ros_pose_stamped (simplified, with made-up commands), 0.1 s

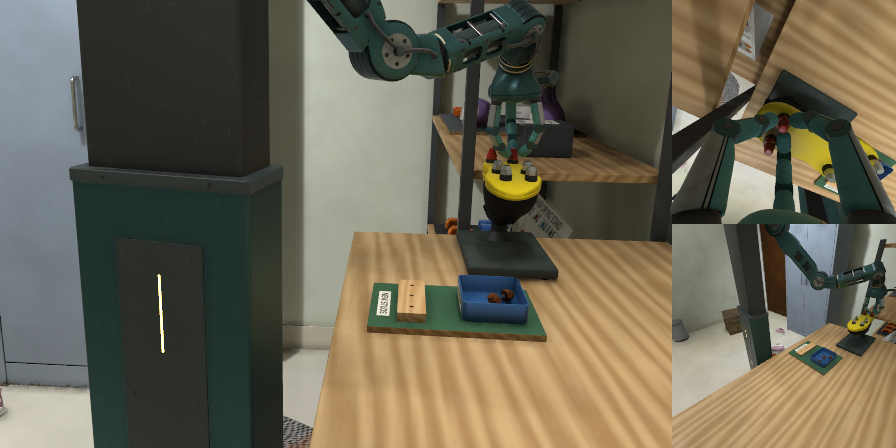R 487 -368 1012, 8 -7 -99, -98 -20 -6, 17, tips 0 -17 152, 14 8 152, -15 9 152. Base. Camera -880 -432 1207, 93 28 -25, 29 -96 1
pose: {position: {x: 0.4868, y: -0.3677, z: 1.0124}, orientation: {x: 0.774, y: -0.631, z: 0.051, w: 0.003}}
gripper: {position: 0.0174}
thumb: {thumb_x: 0.0000, thumb_y: -0.0174, thumb_z: 0.1522}
index: {index_x: 0.0143, index_y: 0.0082, index_z: 0.1518}
middle: {middle_x: -0.0149, middle_y: 0.0086, middle_z: 0.1519}
base: {forward: 0.0000, left: 0.0000, turn_left: 0.000}

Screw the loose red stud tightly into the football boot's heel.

pose: {position: {x: 0.4867, y: -0.3680, z: 1.0126}, orientation: {x: 0.773, y: -0.633, z: 0.051, w: 0.003}}
gripper: {position: 0.0190}
thumb: {thumb_x: 0.0000, thumb_y: -0.0180, thumb_z: 0.1523}
index: {index_x: 0.0146, index_y: 0.0086, index_z: 0.1522}
middle: {middle_x: -0.0150, middle_y: 0.0091, middle_z: 0.1525}
base: {forward: 0.0001, left: 0.0000, turn_left: 0.000}
